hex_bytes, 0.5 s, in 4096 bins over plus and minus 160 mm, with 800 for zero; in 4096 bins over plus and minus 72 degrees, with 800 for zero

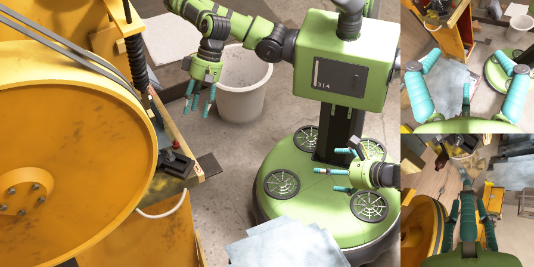R -105 1344 1198, -29 81 -51, 74 53 41, 46. L 240 1432 1045, -71 50 49, 41 -27 87, 102. Camera 1570, -5 77 64, 100 7 0

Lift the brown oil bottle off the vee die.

78376E91E78295D4CA8D9800800800800800800000
